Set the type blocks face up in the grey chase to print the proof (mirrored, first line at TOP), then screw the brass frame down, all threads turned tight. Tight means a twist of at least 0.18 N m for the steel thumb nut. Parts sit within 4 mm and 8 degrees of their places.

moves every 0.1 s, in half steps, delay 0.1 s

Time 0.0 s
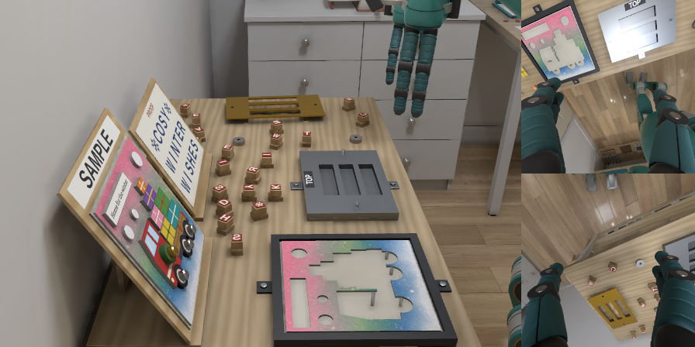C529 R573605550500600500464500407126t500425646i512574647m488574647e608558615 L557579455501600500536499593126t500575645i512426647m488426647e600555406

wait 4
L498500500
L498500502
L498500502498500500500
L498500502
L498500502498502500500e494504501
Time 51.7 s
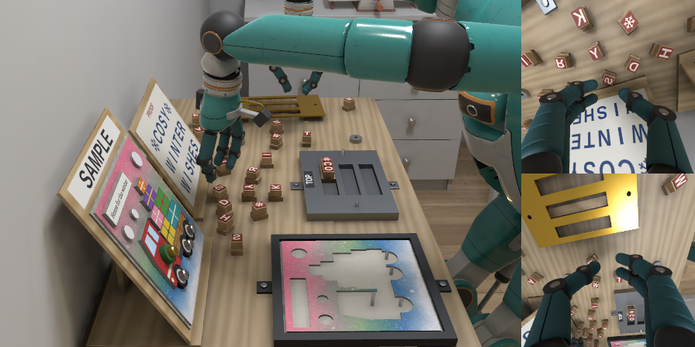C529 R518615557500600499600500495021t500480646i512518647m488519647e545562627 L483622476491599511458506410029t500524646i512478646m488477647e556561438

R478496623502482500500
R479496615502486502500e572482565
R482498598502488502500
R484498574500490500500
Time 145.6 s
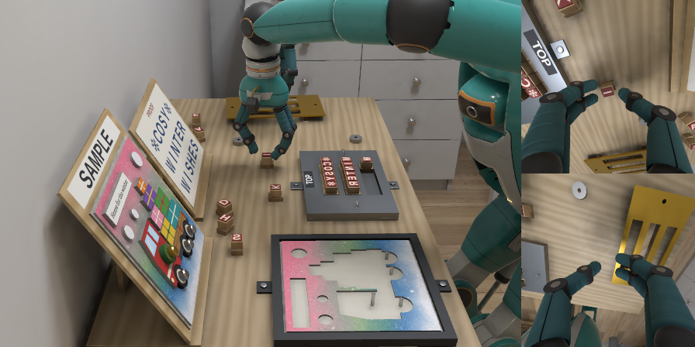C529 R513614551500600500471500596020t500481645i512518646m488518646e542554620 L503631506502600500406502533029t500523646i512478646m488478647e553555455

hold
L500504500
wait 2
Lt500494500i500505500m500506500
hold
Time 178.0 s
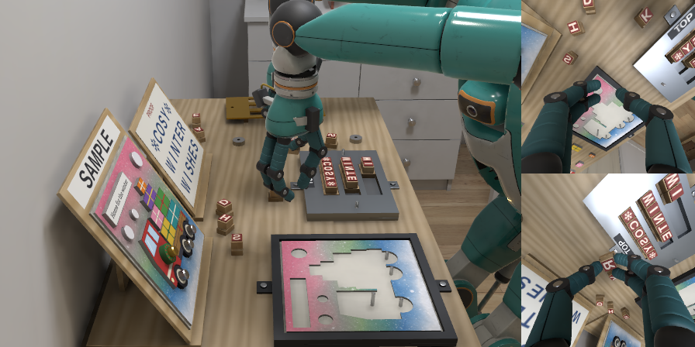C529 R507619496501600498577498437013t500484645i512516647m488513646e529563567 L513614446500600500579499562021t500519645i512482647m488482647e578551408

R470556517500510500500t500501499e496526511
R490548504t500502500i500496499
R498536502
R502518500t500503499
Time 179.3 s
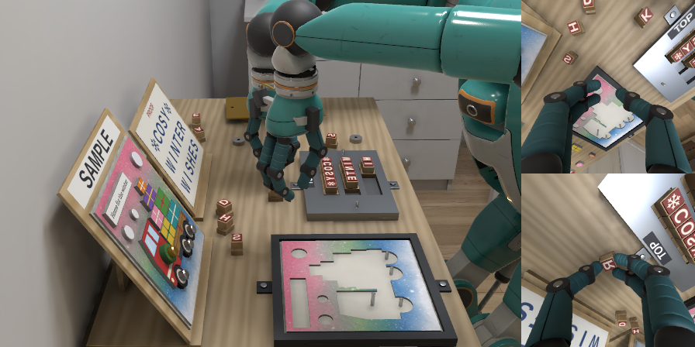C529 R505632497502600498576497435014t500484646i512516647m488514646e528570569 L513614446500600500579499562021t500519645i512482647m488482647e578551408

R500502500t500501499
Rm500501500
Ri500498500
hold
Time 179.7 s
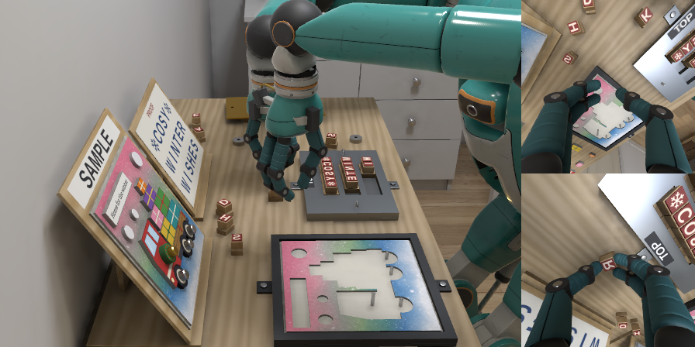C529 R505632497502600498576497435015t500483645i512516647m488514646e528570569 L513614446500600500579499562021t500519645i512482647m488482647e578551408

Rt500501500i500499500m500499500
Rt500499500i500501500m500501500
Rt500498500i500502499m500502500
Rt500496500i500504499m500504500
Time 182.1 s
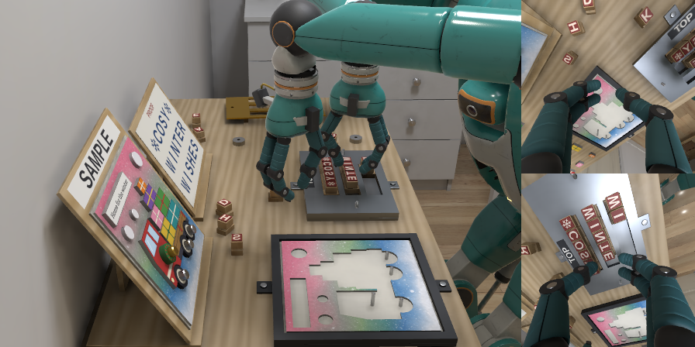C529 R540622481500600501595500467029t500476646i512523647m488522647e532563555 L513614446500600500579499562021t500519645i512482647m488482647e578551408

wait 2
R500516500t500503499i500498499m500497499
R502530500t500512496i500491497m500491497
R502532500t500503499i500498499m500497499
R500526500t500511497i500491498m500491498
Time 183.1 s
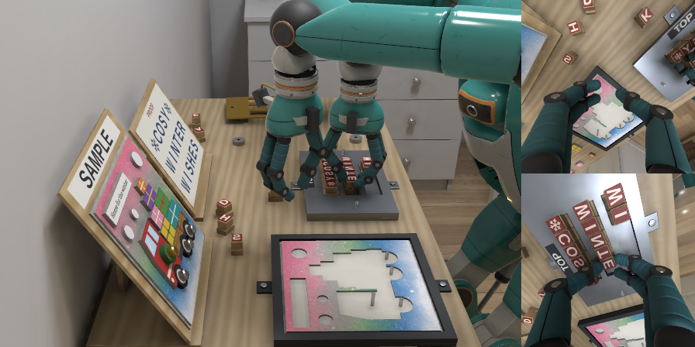C529 R540630481500600501594500467016t500483644i512517646m488515646e531568554 L513614446500600500579499562021t500519645i512482647m488482647e578551408

hold
Rt500496501
Rt500502500i500497500m500497500
R498502500t500506498i500496498m500495498
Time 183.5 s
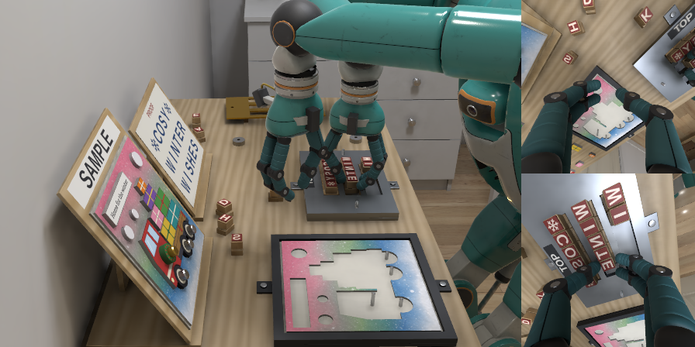C529 R540630481500600501595500467021t500480646i512518647m488518647e531568554 L513614446500600500579499562021t500519645i512482647m488482647e578551408

R496500501t500514495i500490496m500489496
R498492500t500519491i500486494m500486494
R500482500t500511496i500490497m500493498
R502478500t500508497i500488496m500498500
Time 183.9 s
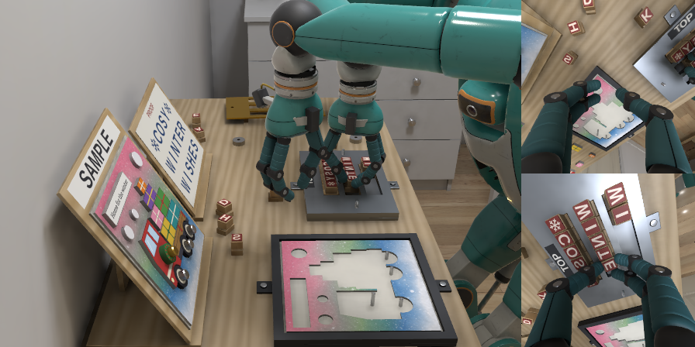C529 R540629481500600501594500467007t500487643i512517646m488507643e531567555 L513614446500600500579499562021t500519645i512482647m488482647e578551408

R500478500t500506498m500502502
R500480500t500504499i500491497m500503501
R500480500t500503499i500493498m500504501
R500482500t500502499m500503501
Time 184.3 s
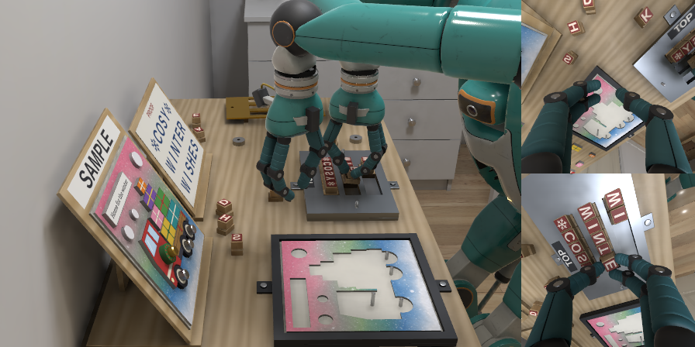C529 R540625481500600501595500467009t500486644i512517646m488509644e531565555 L513614446500600500579499562021t500519645i512482647m488482647e578551408

R500484500t500501500
hold
hold
R498500500t500503499
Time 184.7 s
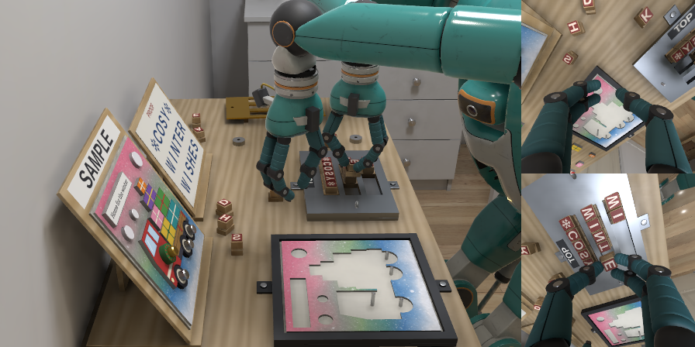C529 R540622481500600501594500467012t500485645i512516646m488511645e532564555 L513614446500600500579499562021t500519645i512482647m488482647e578551408

hold
hold
Rt500503499i500495498
Ri500495499m500501501
hold
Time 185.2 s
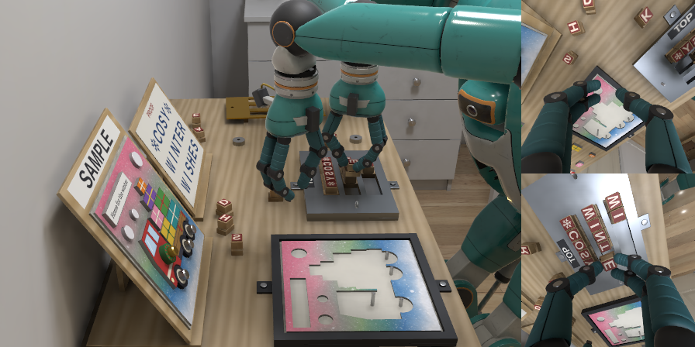C529 R539622481500600501594500467012t500485645i512516646m488511645e532564555 L513614446500600500579499562021t500519645i512482647m488482647e578551408

R500498502t500502500
R495484505500502500500i500496499
R486470513500506500500t500501500m500501500
R463472533500514498500i500497499e493484540
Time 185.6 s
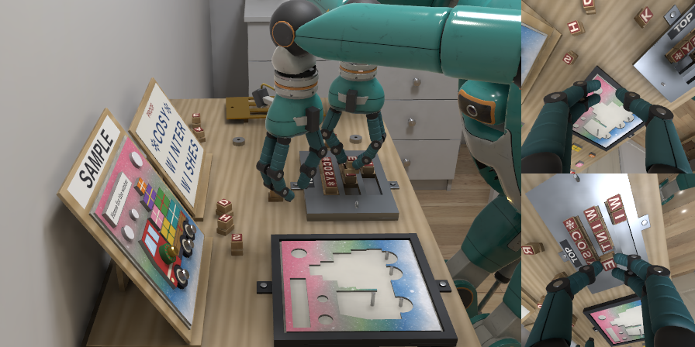C529 R537618483500600501593500464013t500484646i512516647m488513646e531562556 L513614446500600500579499562021t500519645i512482647m488482647e578551408

R438482555497522496500t500501499i500498499e488488559
R419492571497528494500m500501500
R414498578497530494500
R412508580499532494500
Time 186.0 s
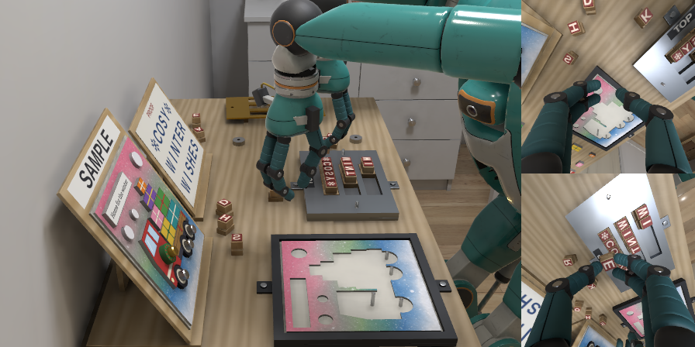C529 R522616496503600498585496448014t500483645i512516647m488513646e529562571 L513614446500600500579499562021t500519645i512482647m488482647e578551408

R419516571499528496500t500504499i500496499m500499500
R445536548500518498500t500505498i500495498m500497499
R473554523500510500500i500494498e497522521
R491550508500504500500
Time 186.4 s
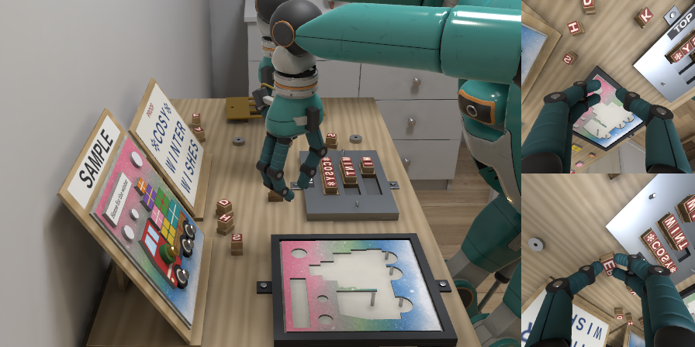C529 R510624507506600497576494436012t500485645i512516646m488512645e528566580 L513614446500600500579499562021t500519645i512482647m488482647e578551408

R498532502t500503499
R500516500m500501500
Ri500495498
hold
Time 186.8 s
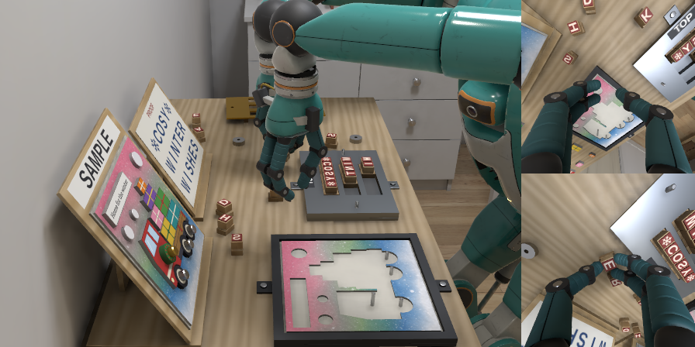C529 R510628507505600497576494435012t500485645i512516646m488512645e527568581 L513614446500600500579499562021t500519645i512482647m488482647e578551408

hold
Ri500494498m500499500
Rt500504499
hold
hold
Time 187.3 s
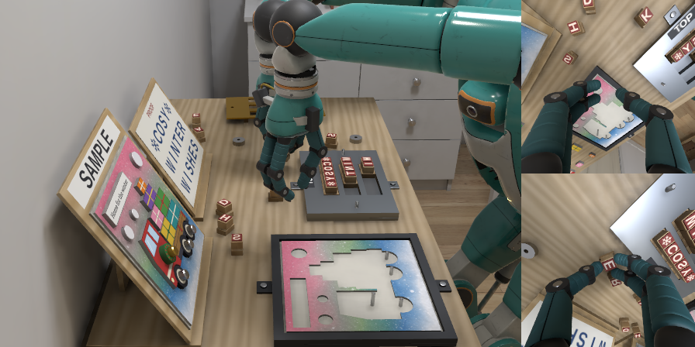C529 R510628507505600497576494435012t500485645i512516646m488511645e527568581 L513614446500600500579499562021t500519645i512482647m488482647e578551408

R500510500i500495499
R500520500t500503499m500501500
R500520500t500502500i500496499
R500514500t500501500m500502501
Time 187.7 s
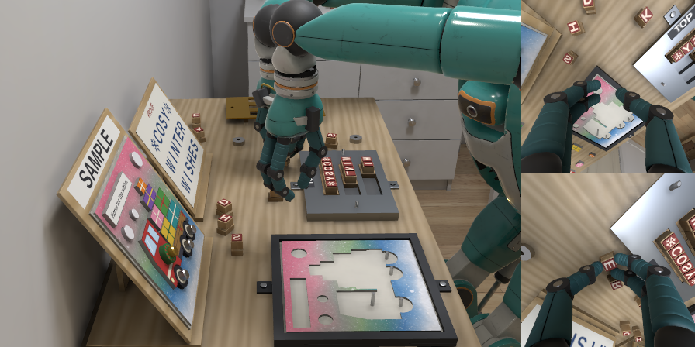C529 R510632507505600497576494435012t500484645i512516647m488512645e527570581 L513614446500600500579499562021t500519645i512482647m488482647e578551408

Ri500497499
Rt500501500m500502501
hold
Rt500500499i500498499
Rt500500499
Rt500501500i500499500
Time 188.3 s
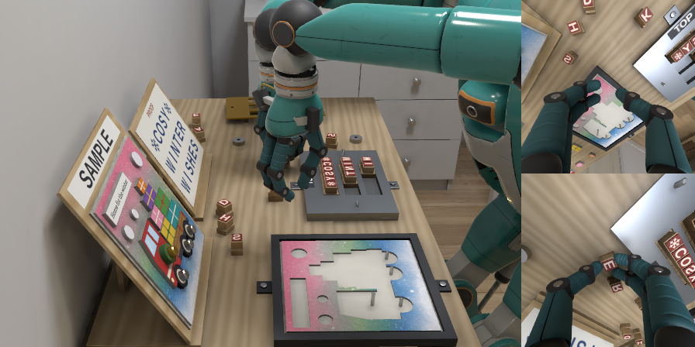C529 R510632507505600497576494435014t500483645i512516646m488513646e527570581 L513614446500600500579499562021t500519645i512482647m488482647e578551408

Rt500500501i500501500
Rt500498500i500503500m500502500
Rt500497500i500504500m500504500
Rt500495500i500505500m500505500
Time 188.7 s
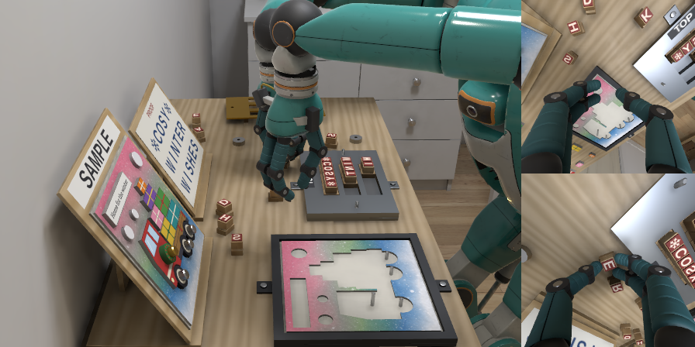C529 R510632507505600497576494435018t500482646i512518647m488515646e527570581 L513614446500600500579499562021t500519645i512482647m488482647e578551408

Rt500494500m500507500
Ri500503500
hold
hold
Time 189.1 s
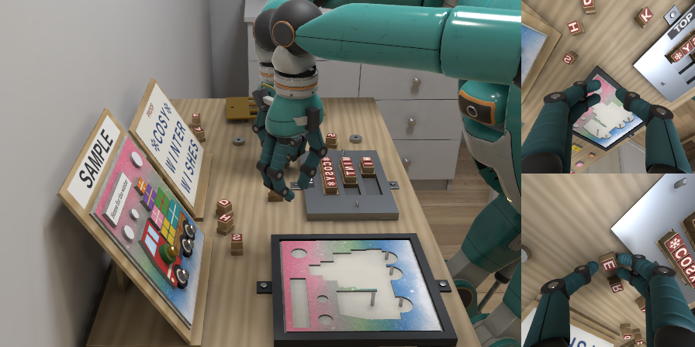C529 R510632507505600497576494435029t500476646i512522647m488521646e527570581 L513614446500600500579499562021t500519645i512482647m488482647e578551408

R500498500
R502480498t500501500
R507460495500498500500
R529448479500490502500
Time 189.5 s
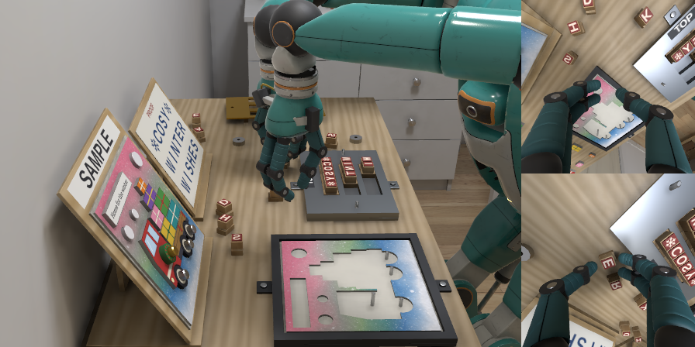C529 R511626506505600497577494436029t500476646i512523647m488522646e527568580 L513614446500600500579499562021t500519645i512482647m488482647e578551408

R558450458501480504500
R583470437501470504500e505472446
R597490429503464506500
R594500431503466506500
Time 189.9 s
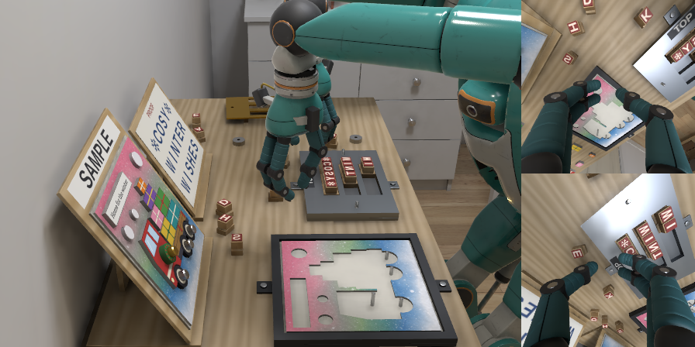C529 R527621495502600499588498453028t500477646i512523647m488522646e529563570 L513613446500600500579499562021t500519645i512482647m488482647e578550408

R580504444503472504500
R554504460502482502500
R531508479502490500500
R512506490
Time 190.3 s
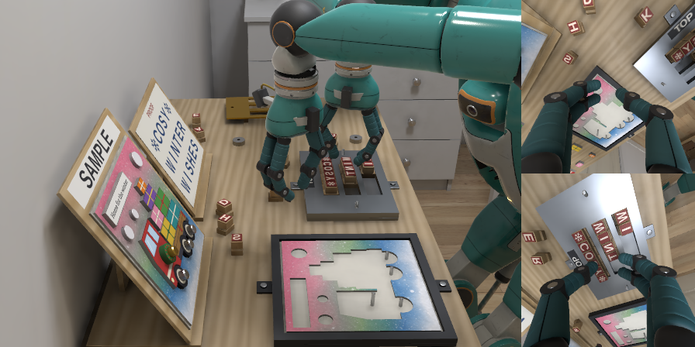C529 R540622485500600501594500467028t500477646i512523647m488522646e530563559 L513614446501600500579499562021t500519645i512482647m488482647e578551408

R504502497
hold
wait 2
R500516500498500500500t500503499i500498500m500499500
R500530500498498502500t500512496i500492498m500493498
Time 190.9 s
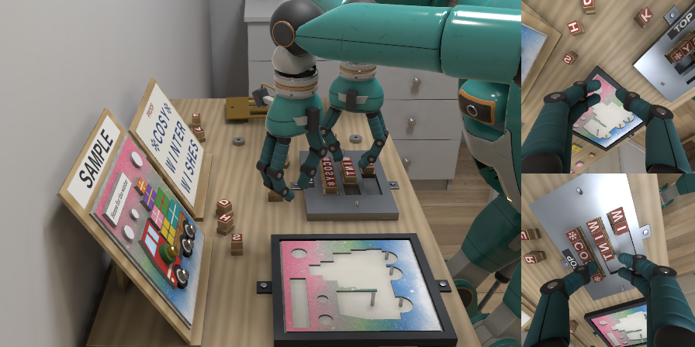C529 R540622485500600501594500467028t500477646i512523647m488522646e530564559 L513614446500600500579499562021t500519645i512482647m488482647e578551408

R500532500t500504499i500498499m500499500
R502528500t500511496i500491497m500492498
R502522500t500496502i500500501m500500501
R500516500t500502500i500497500m500498500
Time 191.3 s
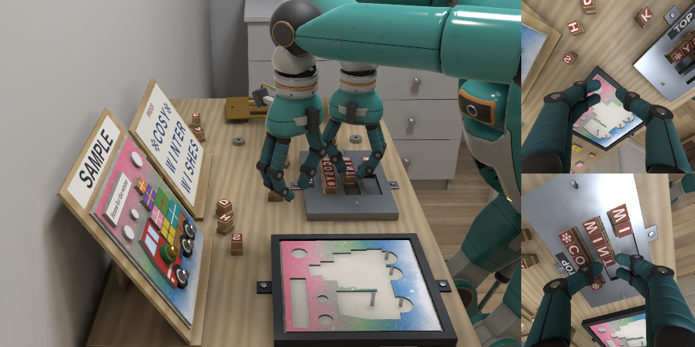C529 R540629485499600500595501468013t500486643i512516645m488517645e530567559 L513614446500600500579499562021t500519645i512482647m488482647e578551408

R500510500t500494503i500503502m500502502
Rt500496502m500502501
Rt500496502
Rt500496501
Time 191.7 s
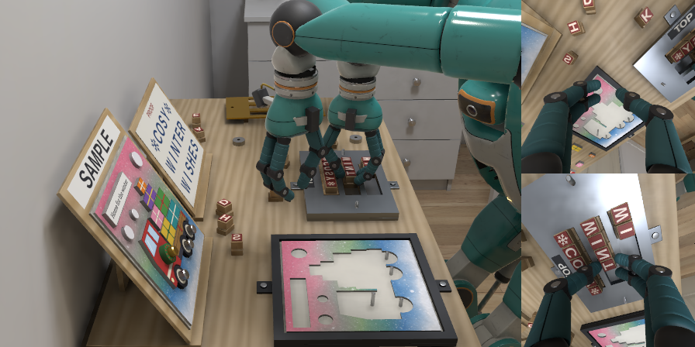C529 R540631485500600500595501468020t500481646i512518647m488518647e530568559 L513614446500600500579499562021t500519645i512482647m488482647e578551408

Rt500502500i500497500m500497500
Rt500506498i500496499m500496499
R496500501t500513495i500491497m500491497
R498492500t500514494i500490496m500490496
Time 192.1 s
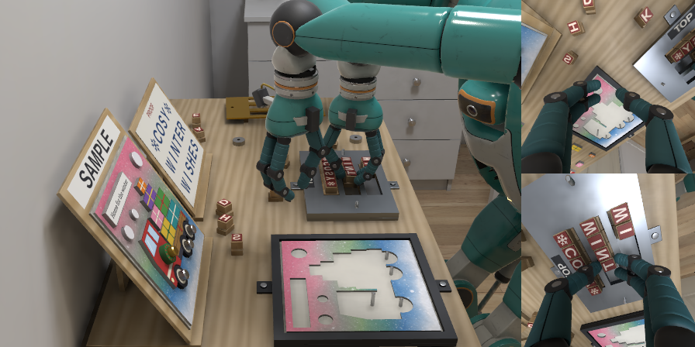C529 R540631485499600500595501468014t500485645i512516646m488514646e530568559 L513614446500600500579499562021t500519645i512482647m488482647e578551408

R500484500t500509497i500491497m500494498
R500478500t500507498i500489497e502480500
R500478500t500506498i500489496m500500501
R500478500t500506498i500491497
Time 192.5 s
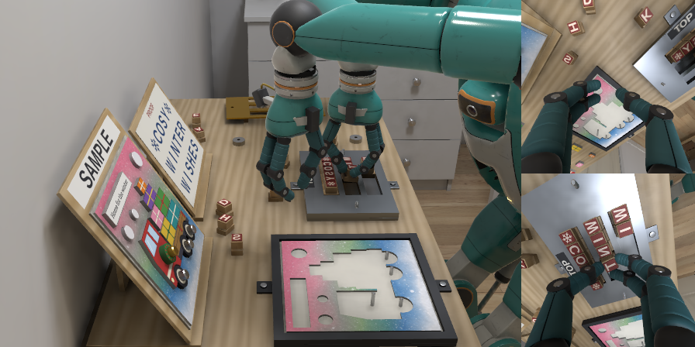C529 R540626485499600500595501468010t500486644i512517647m488509644e530565559 L513614446501600500579499562021t500519645i512482647m488482647e578551408

R500478500t500504499i500493498m500502501
R500482500t500503499i500494498
R500486500t500502500i500495499m500503501
R500492500t500501500i500496499m500503501
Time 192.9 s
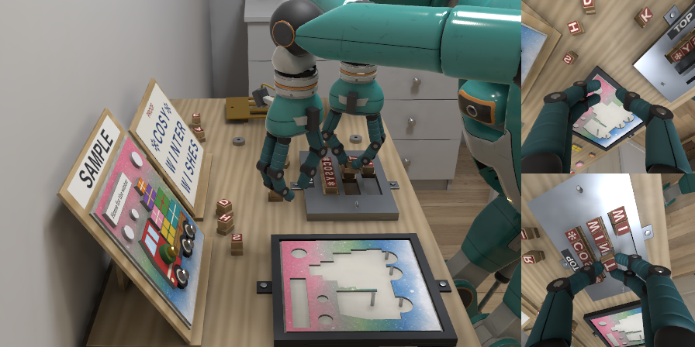C529 R540622485499600500595501468012t500485645i512517647m488512645e530563559 L513614446500600500579499562021t500519645i512482647m488482647e578551408

Rt500500499m500503501
Rt500500499i500497499
Rm500502501
Rt500502500i500496498m500501500
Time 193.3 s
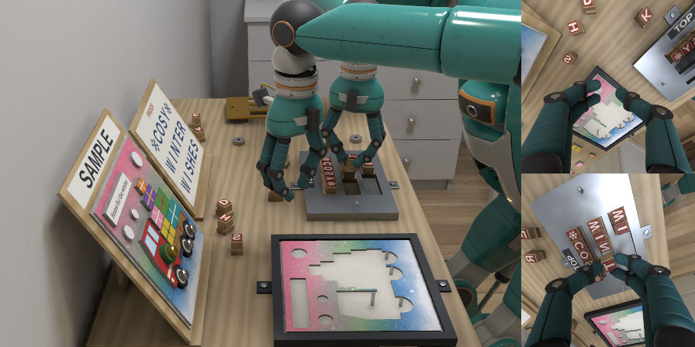C529 R540622485499600500595501468014t500484645i512516647m488514646e530563559 L513614446500600500579499562021t500519645i512482647m488482647e578551408

Rt500506499i500493498m500498499
Rt500507498i500493497m500496498
Ri500493498
R498496500500502500500t500504498i500494498m500499500
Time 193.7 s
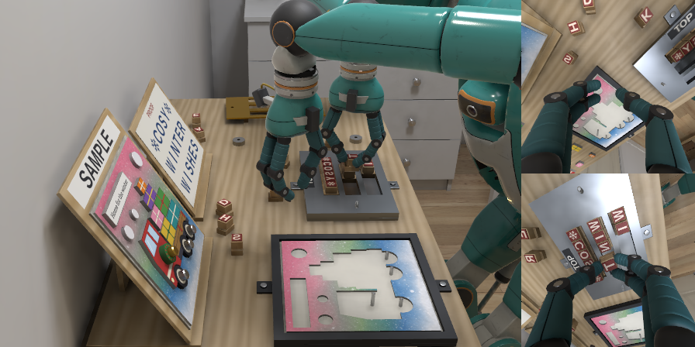C529 R540622485499600500595501468011t500485645i512516646m488511644e530563559 L513614446500600500579499562021t500519645i512482647m488482647e578551408

R495482509t500503499i500495499
R490468522500506498500m500501501
R475472555497514496500t500502500m500501501
R458484586497520494500i500496499
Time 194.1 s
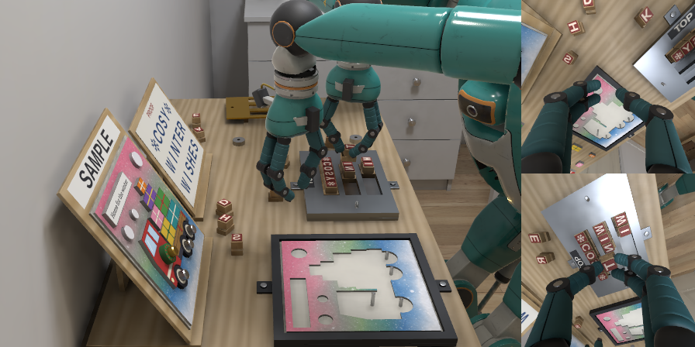C529 R536617494501600499592499461013t500484645i512516647m488512646e529561566 L513614446500600500579499562021t500519645i512482647m488482647e578551408

R446494611497526494500t500501500m500502501e493498615
R445498617497528492500i500497499e503500623
R445502617497528492500e512504620
R449512608499526492500t500501499i500498499
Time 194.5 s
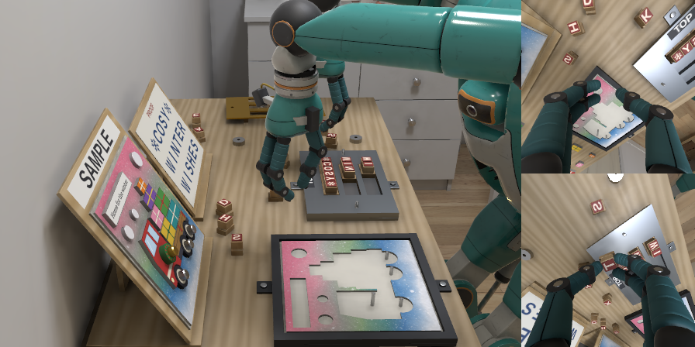C529 R524617519506600496582493443014t500484646i512516647m488514646e530562592 L513613446500600500579500562021t500519645i512482647m488482647e578550408

R463536577499518494500m500501500
R479558544501510496500
R491554516t500501500m500501500
R496536503t500502499i500497499
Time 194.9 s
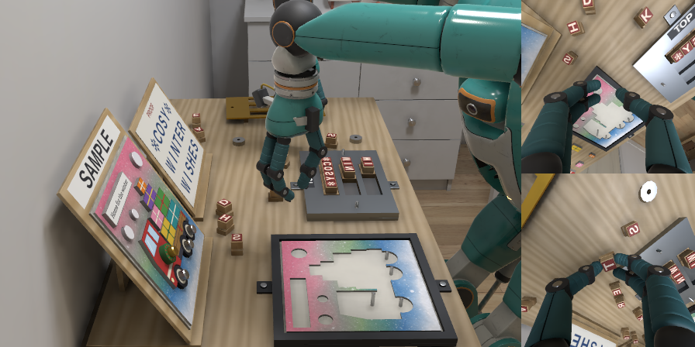C529 R520627527508600495577491437015t500483646i512516647m488514646e531567603 L513614446500600500579499562021t500519645i512482647m488482647e578550408

R500520500500500502500t500504499i500496499m500499499
hold
Ri500495499
Rm500499500
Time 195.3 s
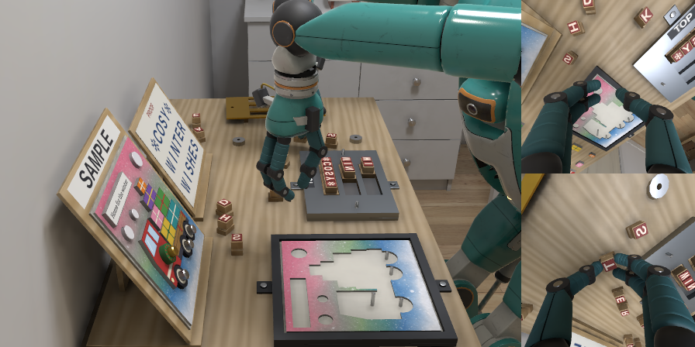C529 R520629527507600495577491437013t500485645i512516647m488513645e531568603 L513614446500600500579499562021t500519645i512482647m488482647e578550408

hold
Ri500496498
Rt500502500i500497499m500501501
Rt500501500
R502502500i500498499m500502500
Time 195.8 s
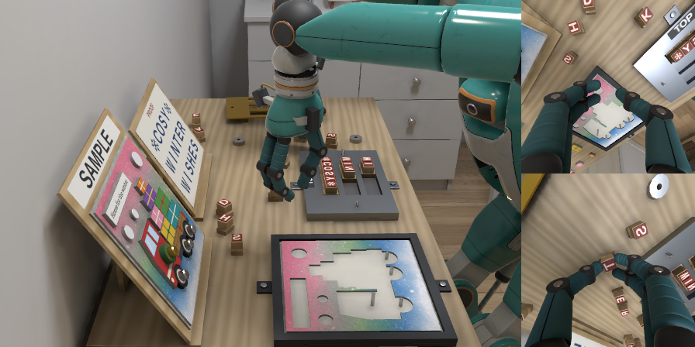C529 R520629527507600495577491437014t500484646i512516647m488514646e531568603 L513614446500600500579499562021t500519645i512482647m488482647e578550408

R502510500500500502500t500501499m500501500
R500520500
R500520500500500502500
R500512500t500502499i500497499m500499500
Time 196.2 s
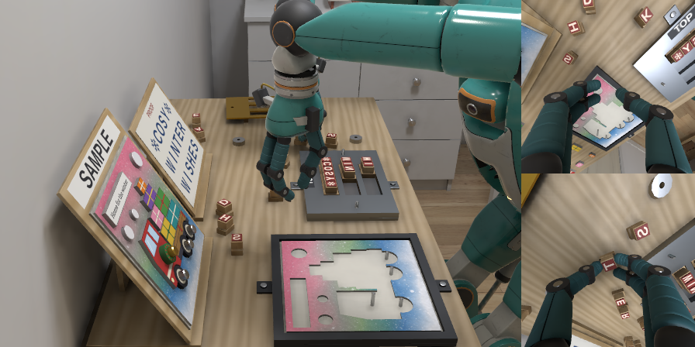C529 R520631527506600496577492437015t500484645i512516646m488514646e531570603 L513614446500600500579499562021t500519645i512482647m488482647e578550408

R500504498t500505499i500495499m500498500
Rt500506498i500494498m500497499
hold
Rt500503499i500495499
